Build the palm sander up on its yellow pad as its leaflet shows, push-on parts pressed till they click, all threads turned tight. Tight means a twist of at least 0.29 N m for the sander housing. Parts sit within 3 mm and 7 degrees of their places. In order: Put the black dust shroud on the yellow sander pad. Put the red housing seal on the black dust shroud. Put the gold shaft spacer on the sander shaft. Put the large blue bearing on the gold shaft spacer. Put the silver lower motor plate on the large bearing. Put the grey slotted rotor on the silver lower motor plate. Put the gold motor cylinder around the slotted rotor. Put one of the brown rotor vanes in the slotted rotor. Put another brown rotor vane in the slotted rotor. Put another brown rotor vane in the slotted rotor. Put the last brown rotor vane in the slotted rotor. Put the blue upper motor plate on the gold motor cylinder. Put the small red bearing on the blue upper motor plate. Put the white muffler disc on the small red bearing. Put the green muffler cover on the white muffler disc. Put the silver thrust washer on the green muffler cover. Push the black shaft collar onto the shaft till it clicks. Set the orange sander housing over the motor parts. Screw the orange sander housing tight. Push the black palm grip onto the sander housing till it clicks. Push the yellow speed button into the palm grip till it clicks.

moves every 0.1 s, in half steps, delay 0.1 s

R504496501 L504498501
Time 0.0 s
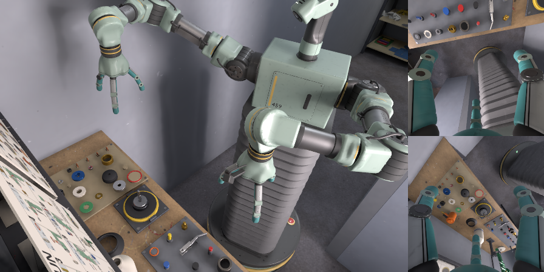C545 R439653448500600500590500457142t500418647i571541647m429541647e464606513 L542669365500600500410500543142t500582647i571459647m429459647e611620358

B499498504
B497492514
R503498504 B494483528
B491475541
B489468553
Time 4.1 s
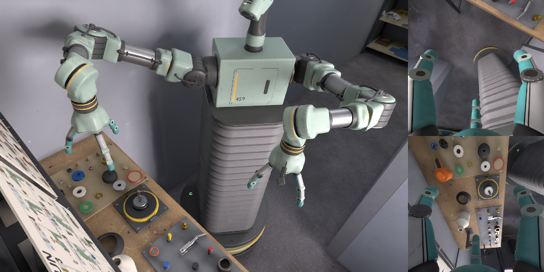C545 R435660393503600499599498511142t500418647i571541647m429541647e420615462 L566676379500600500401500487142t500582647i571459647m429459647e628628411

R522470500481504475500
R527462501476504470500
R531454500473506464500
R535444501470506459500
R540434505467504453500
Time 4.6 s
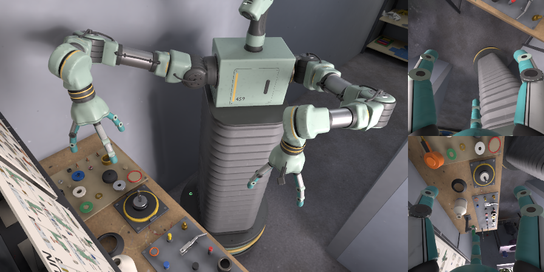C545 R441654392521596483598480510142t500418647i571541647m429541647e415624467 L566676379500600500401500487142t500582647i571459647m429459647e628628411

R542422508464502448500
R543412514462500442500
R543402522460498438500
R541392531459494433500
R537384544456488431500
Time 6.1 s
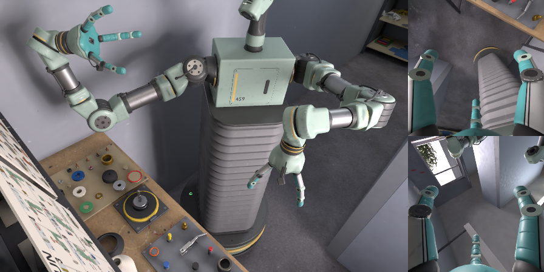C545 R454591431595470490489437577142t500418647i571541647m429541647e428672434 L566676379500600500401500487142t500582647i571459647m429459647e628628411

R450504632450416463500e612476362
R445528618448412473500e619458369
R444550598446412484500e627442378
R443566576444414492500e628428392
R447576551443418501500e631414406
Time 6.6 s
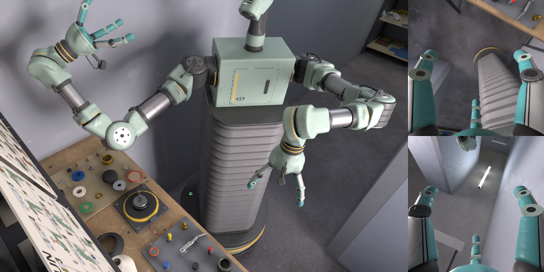C545 R442594458573458554433473569142t500418647i571541647m429541647e451664409 L566676379500600500401500487142t500582647i571459647m429459647e628628411

R452582527442422505500e628410423
R460582506443430509500e626404435
R471578487443436513500e625400452
R481572473444444515500e616400466
R489562461444450515500e610404479
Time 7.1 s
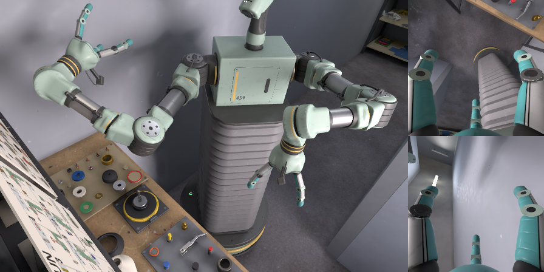C545 R432612462535490593406490534142t500418647i571541647m429541647e476645396 L566676379500600500401500487142t500582647i571459647m429459647e628628411

R493548454448456514500e598410489
R499540451452462513500e589418497
R505532452458470512500e576432502
R510524455461474509500e564438506
R511518461469480508500e554448508
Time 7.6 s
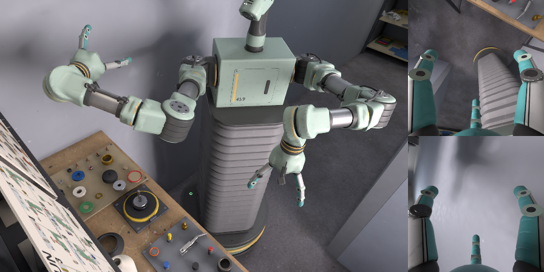C545 R430622452507525597401488510142t500418647i571541647m429541647e494628395 L566676379500600500401500487142t500582647i571459647m429459647e628627411

R510512468475484507500e547456509
R510508476481488506500e534468508
R507502484486492503500e519482504
Re511494502
hold
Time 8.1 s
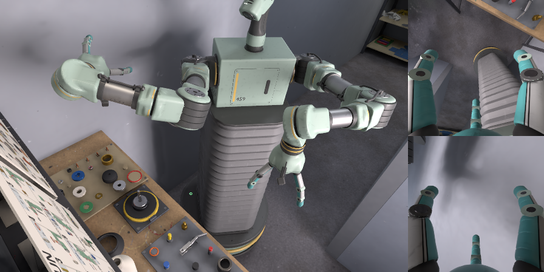C545 R431625446496539592401486502142t500418647i571541647m429541647e500622397 L566676379500600500401500487142t500582647i571459647m429459647e628627411

hold
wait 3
R503498506
R505496507
hold
hold
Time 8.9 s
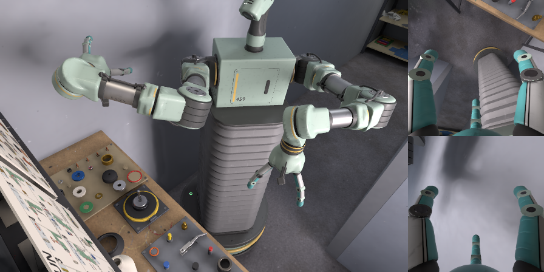C545 R431625446496540592401486502142t500418647i571541647m429541647e501622397 L566676379500600500401500487142t500582647i571459647m429459647e628628411

R503496506
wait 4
R503504504497498496500
R504514501494496491500
R507530497488490482500e510506498
R511544492482484471500e516510497
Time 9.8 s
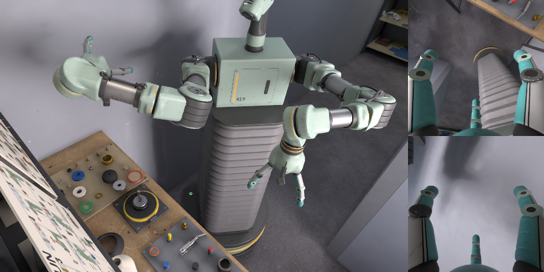C545 R432627446496542591401489501142t500418647i571541647m429541647e501621397 L566676379500600500401500487142t500582647i571459647m429459647e628628411

R516560487476478462500e517516495
R519574482471474455500e522514496
R524586475467466447500e526518495
R527596468462460442500e528516497
R532604463458452439500e534516498
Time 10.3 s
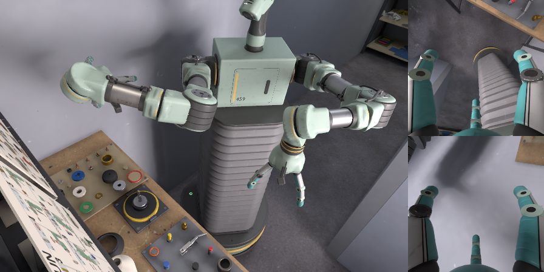C545 R435642441496558581403517483142t500418647i571541647m429541647e506624396 L566676379500600500401500487142t500582647i571459647m429459647e628628411

R536608456456446439500e534518498
R540608452452440440500e538522497
R542606445450436442500e538518499
R544602443449432447500e538520499
R545596438450428453500e541520500
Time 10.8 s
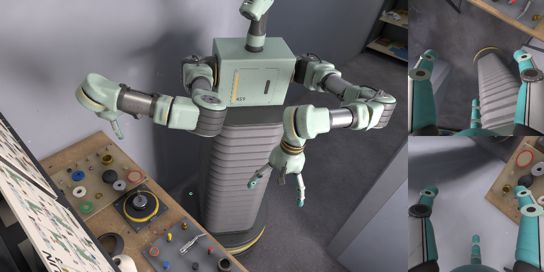C545 R442665431498582557432541439142t500418647i571541647m429541647e513628396 L566676379500600500401500487142t500582647i571459647m429459647e628627411

R543588439450426461500e539522501
R542578441451428467500e539524501
R540568443454430474500e535518503
R537558448457434480500e535518503
R534550453461440487500e531518504
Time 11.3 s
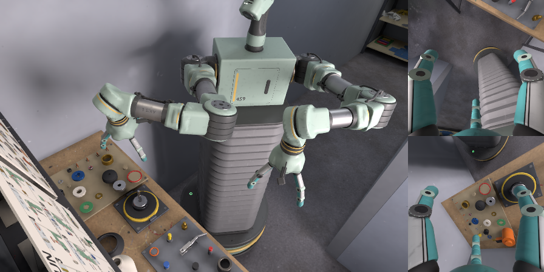C545 R450683417500596527482526405142t500418647i571541647m429541647e520632396 L566676379500600500401500487142t500582647i571459647m429459647e628628411

R529540458466446490500e529518503
R524532465471454495500e525514503
R519524472475460497500e521512502
R514516479480470500500e515516501
R512510488486480501500e513512502
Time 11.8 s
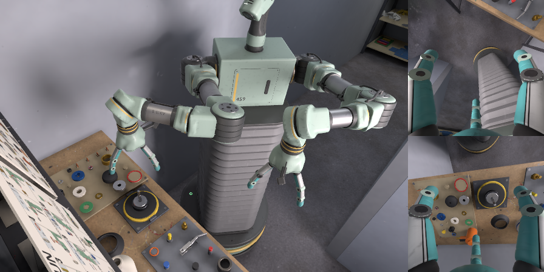C545 R455691408500600505518505402142t500418647i571541647m429541647e524634397 L566676379500600500401500487142t500582647i571459647m429459647e628627411

R507504493492488502500
hold
hold
hold
hold
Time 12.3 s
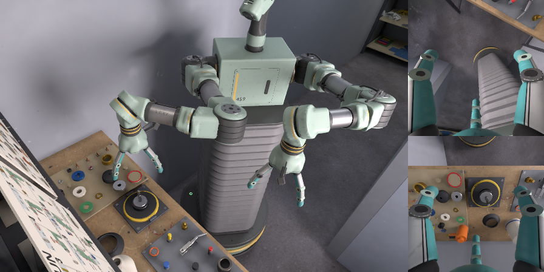C545 R456692406500600500525500403142t500418647i571541647m429541647e526634397 L566676379500600500401500487142t500582647i571459647m429459647e628628411

hold
hold
R500498502
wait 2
R497504493t500508500i493496500m507496500 L514496510
R492512479t500512500i490494500m510494500 L530496517
R481526455498500500500t500511500i490494500m510494500 L552494527
R473540432496500503500t500509499i491495499m509495499 L568494534
R467552413t500506500i491495500m509495500 L579494538
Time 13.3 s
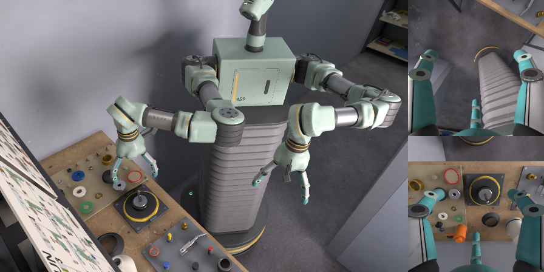C545 R454696400499600500525500403121t500431647i559534647m441534647e524640396 L572676382500600500401500487142t500582647i571459647m429459647e635627412

R463560403496500503500t500505500i490495500m510495500 L581494539
R460564398494500503500t500505500i490494500m510494500 L583494541
R460564396494500503500t500507500i490494500m510494500 L581494541
R458564396494500503500t500508500i492495500m508495500 L582494543
R460564396494500503500t500508500i496498500m504498500 L581494541
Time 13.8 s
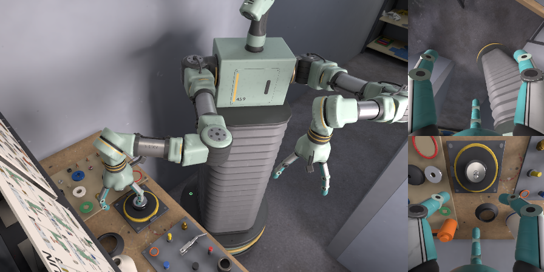C545 R445709379498600498525499403093t500441647i545526647m455526647e515656394 L589675390500600500401500487142t500582647i571459647m429459647e651627419

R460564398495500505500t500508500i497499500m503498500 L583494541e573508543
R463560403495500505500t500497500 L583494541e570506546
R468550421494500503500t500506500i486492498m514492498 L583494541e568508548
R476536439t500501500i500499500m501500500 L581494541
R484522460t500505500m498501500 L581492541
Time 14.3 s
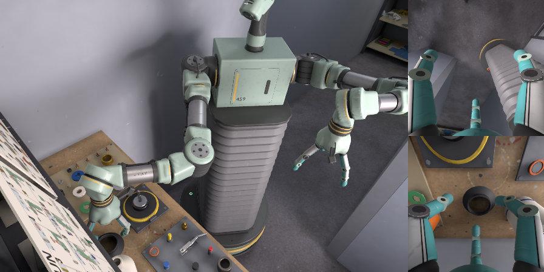C545 R438721360496600496525497403074t500448647i536521646m464521646e503668394 L605674398500600500401500487142t500582647i571459647m429459647e667628430

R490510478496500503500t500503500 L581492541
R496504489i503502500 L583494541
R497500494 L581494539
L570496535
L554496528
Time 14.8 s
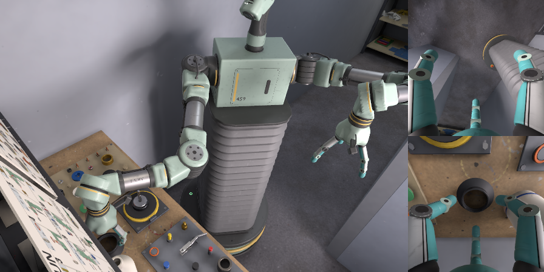C545 R437723357495600495525496403082t500451647i542524647m458524647e501670395 L622673405500600500401500487142t500582647i571459647m429459647e679629443

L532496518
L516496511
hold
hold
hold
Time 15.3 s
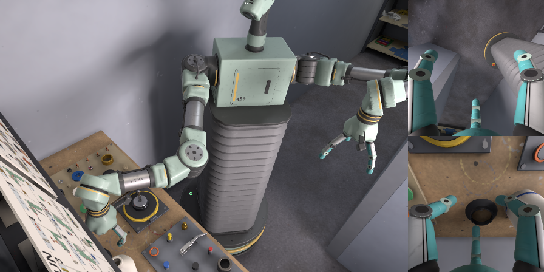C545 R437723357495600495525496403082t500451647i542525647m458524647e501670395 L626673408500600500401500488142t500582647i571459647m429459647e682629447

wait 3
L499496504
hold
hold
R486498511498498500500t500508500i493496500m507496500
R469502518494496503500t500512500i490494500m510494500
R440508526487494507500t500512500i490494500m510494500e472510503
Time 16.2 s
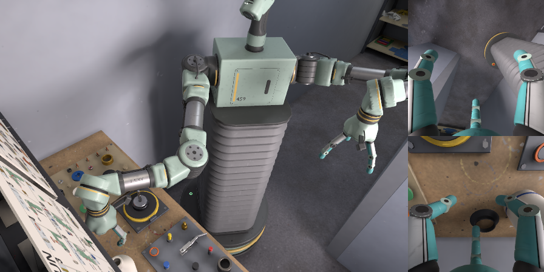C545 R436723357494600494526496403075t500455647i540523647m460523647e500670395 L626673408500600500401500487142t500582647i571459647m429459647e682629447

R425514523480490510500t500512500i489494500m510494500
R443516489476488513500t500513500i489494500m511494500
R476518448474486513500t500502500i495497500m505497500
R512514422478488512500t500510497i488493496m512493496
R530510425483490509500t500503500i497498500m503498500
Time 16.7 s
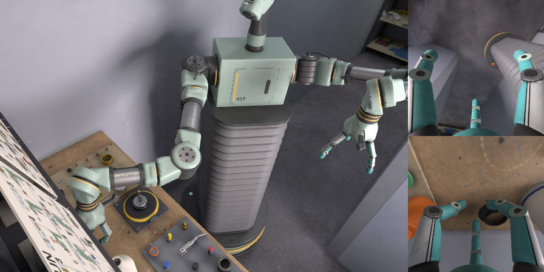C545 R426726354489597480533484407044t500470647i526515647m474515647e496675396 L626673408500600500401500487142t500582647i571459647m429459647e682629447

R532504443489494506500t500510497i489494496m510494496
R524500465t500519492i478487488m522487488
R513498483t500504499i495497499m505497499
R507498493t500493503i508504504m493504504
R502498498498500500500
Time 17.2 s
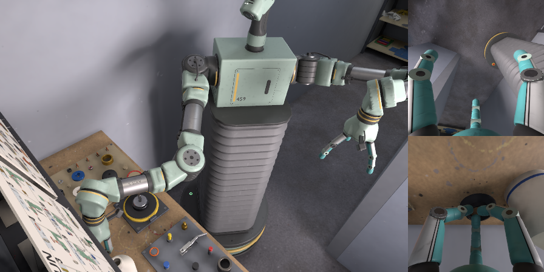C545 R431727344486595474537480409009t500485642i509505641m490505641e499676396 L626673408500600500401500487142t500582647i571459647m429459647e682629447

hold
hold
hold
hold
R500504502
R500512502502500498500
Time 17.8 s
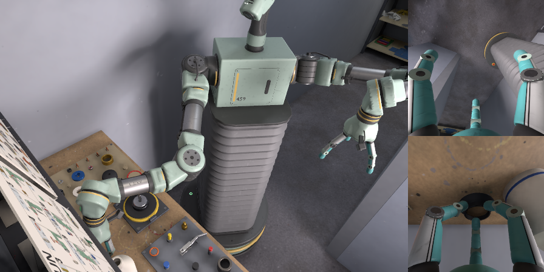C545 R431728344486595473537480409035t500474647i522512646m478512646e499676396 L626673408500600500401500487142t500582647i571459647m429459647e682629447

R500522502
R501526504
R501528504
R501524504
R506516511
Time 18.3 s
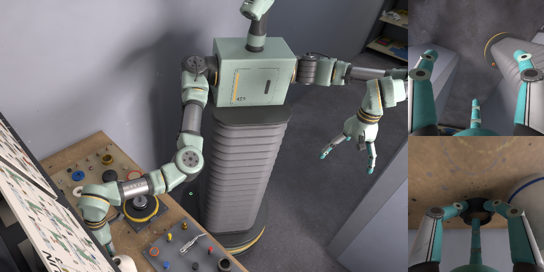C545 R431733344487596474537480409035t500474647i522512646m478512646e498679397 L626673408500600500401500487142t500582647i571459647m429459647e682629447

R512506520502500500500
R520500529511498496500
R527498534523498492500
R530498539530498488500
R533498543530498488500
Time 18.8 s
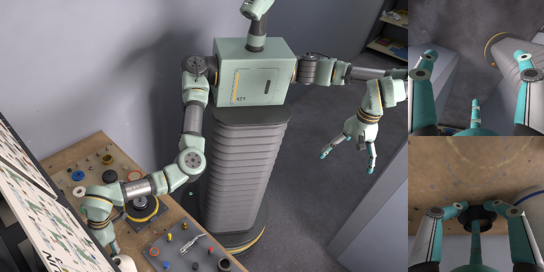C545 R434735348490598481537486408035t500474647i522512646m478512646e500679397 L626673408500600500401500487142t500582647i571459647m429459647e682629447

R531498547523498492500
R532498549
R529498545506498499500
R524496540
R515484526502498500500
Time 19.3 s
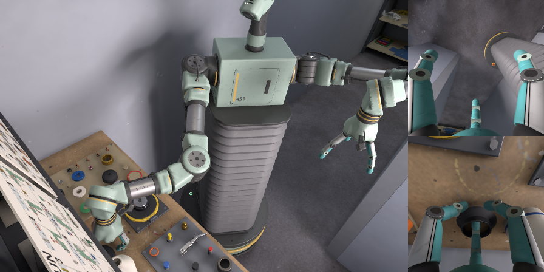C545 R441735357494600492538495408035t500474647i522512646m478512646e506678397 L626673408500600500401500487142t500582647i571459647m429459647e682629447

R507470515
R501460506
R500458502
R500470502
hold
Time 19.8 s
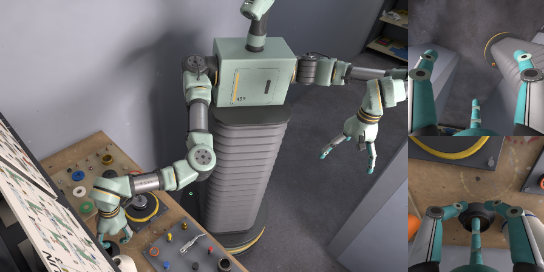C545 R442729360494600493539496408035t500474647i522512646m478512646e508674396 L626673408500600500401500487142t500582647i571459647m429459647e682629447

hold
R498496502
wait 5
R498498502
hold
hold
R493494495498502502500t500492500i507505500m492505500
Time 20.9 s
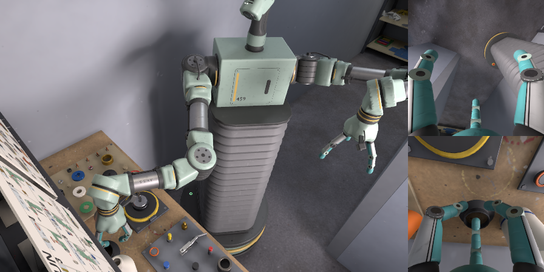C545 R442728360494600493539496408035t500474647i522512646m478512646e507673396 L626673408500600500401500487142t500582647i571459647m429459647e682629447

R487488484496502503500t500483500i515509500m485509500
R476480468493504507500t500478500i519511500m481511500
R467474457490504510500
R465476458490504510500
R471478465489504508500
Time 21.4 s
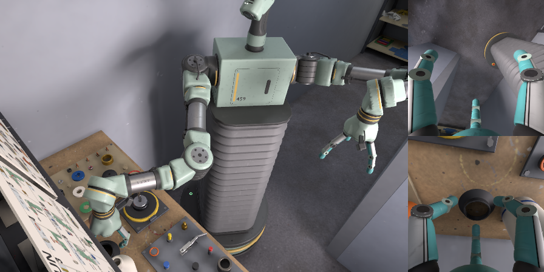C545 R437725353489599489537494407079t500452647i541523647m459523647e503673395 L626673408500600500401500487142t500582647i571459647m429459647e682629447

R479484476m498501500
R487488484495502505500
hold
R497494496
R498496500
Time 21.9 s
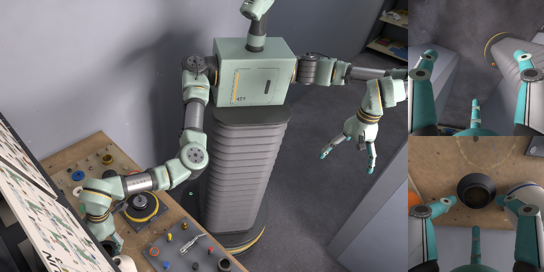C545 R434723349486598486536492407081t500451647i542524646m458524647e501673395 L626673408500600500401500487142t500582647i571459647m429459647e682629447

hold
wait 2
R501512504
R503528506500500498500
R503544506
R503550504502500498500
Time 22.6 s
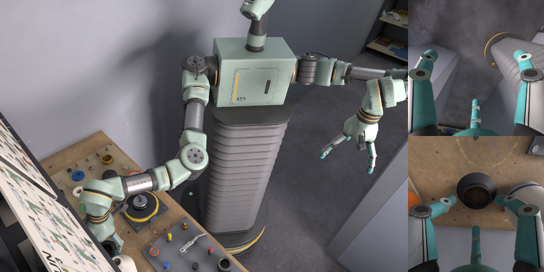C545 R434726349486598486536492407081t500451647i542524646m458524647e501675396 L626673408500600500401500487142t500582647i571459647m429459647e682629447

R498542502509500492500
R498532502513500485500
R498516502512500488500
hold
hold
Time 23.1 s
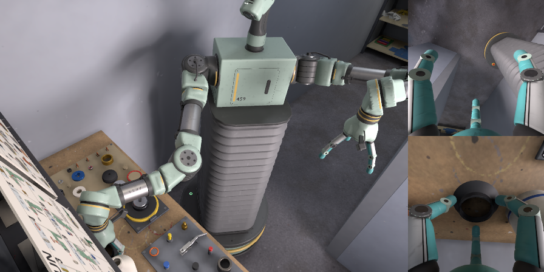C545 R434733350492599492535496407081t500451647i542524646m458524646e495676397 L626673408500600500401500487142t500582647i571459647m429459647e682629447

Rt500504500i496498500m504498500
Rt500512500i489494500m510494500
Rt500512500m510494500
Rt500512500i490494500m510494500
Rt500502499i497498499m503498499
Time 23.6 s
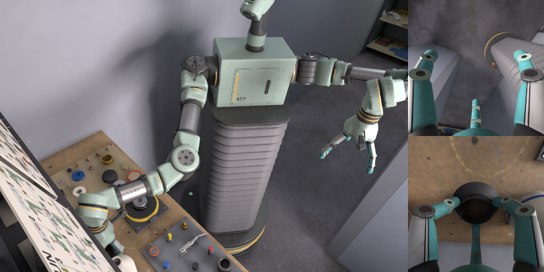C545 R435733350493600493535496407064t500460647i535520647m465520647e494676397 L626673408500600500401500487142t500582647i571459647m429459647e682629447

Rt500506498i490494497m510495497
Rt500511496i484490494m516491494
Rt500512497m516491495
Ri484491495m515492496
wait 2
R501492504493500505500
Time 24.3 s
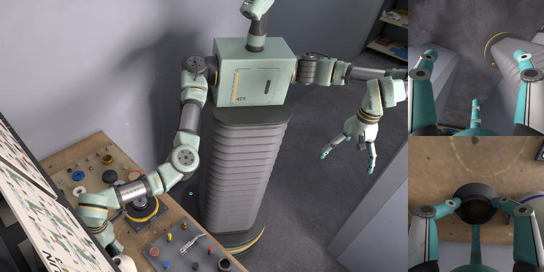C545 R435733350493600493535496407062t500461646i534519646m466519646e494676397 L626673408500600500401500487142t500582647i571459647m429459647e682629447

R501482504488500512500
R501462504488500512500
R503438506
R506412511
R513394524
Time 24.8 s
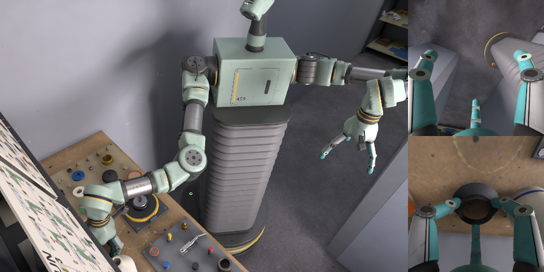C545 R435725350487598487536492407062t500461646i534519646m466519646e501674396 L626673408500600500401500487142t500582647i571459647m429459647e682629447

R523394546e548428485
R536404570504500497500
R548426593505500495500
R555446608505500495500
R559462615505500495500
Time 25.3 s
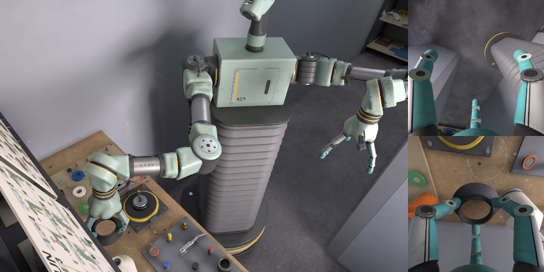C545 R442708363488599488536493407062t500461646i534519646m466519646e514661394 L626673408500600500401500487142t500582647i571459647m429459647e682629447

R559468617507500495500
R561472619507500493500
R561474617507500493500
R555482608
R546492591505500495500
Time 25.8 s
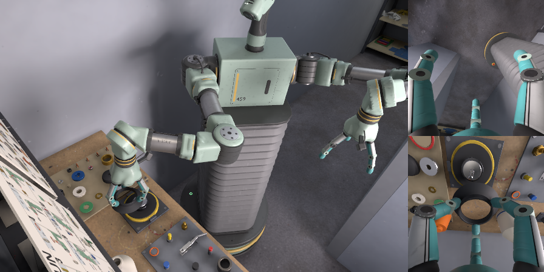C545 R454702386492599491535494407062t500461646i534519646m466519646e527652396 L626673408500600500401500487142t500582647i571459647m429459647e682629447

R530506561
R515518534
hold
R499510506
R498502502502500500500
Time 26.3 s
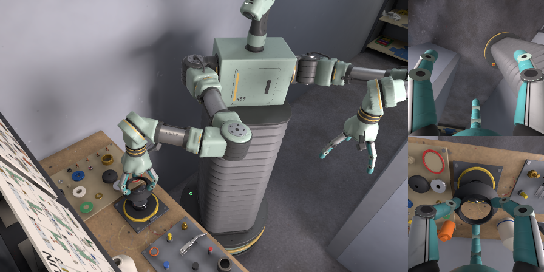C545 R458704394493599492535495407062t500461646i534519646m466519646e531652397 L626673408500600500401500487142t500582647i571459647m429459647e682629447

hold
R498498502
hold
R498504502
R500512502
R500528502e507526503
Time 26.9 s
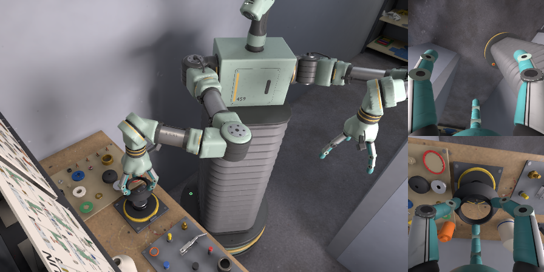C545 R458705394493600493535496407062t500461646i534519646m466519646e531653397 L626673408500600500401500487142t500582647i571459647m429459647e682629447

R500544502e503536504
R498558502
R498570502
R498574500
R498576502
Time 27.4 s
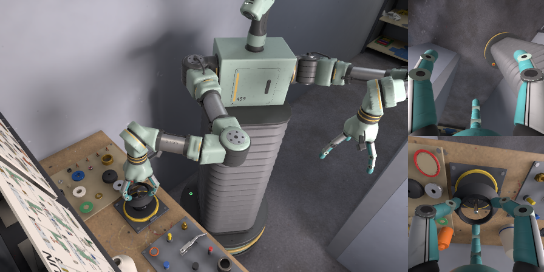C545 R458715394493600493535496407062t500461646i534519646m466519646e531663398 L626673408500600500401500487142t500582647i571459647m429459647e682629447

R498568502
R498552502
R498532502t500506498i492495498m508496498
Rt500501500i499500500m501500500
Rt500498500i501501500m499501500
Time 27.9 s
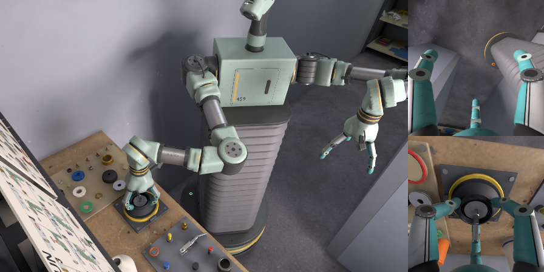C545 R458727394493600493535496407063t500460646i534519646m466519646e531673400 L626673408500600500401500487142t500582647i571459647m429459647e682629447

Rt500497500i502501500m498501500
Rt500497500i503501500m497501500
Ri502501500m498501500
hold
Rt500499500i501501500m499501500
hold
Ri501501500
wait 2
R498486502
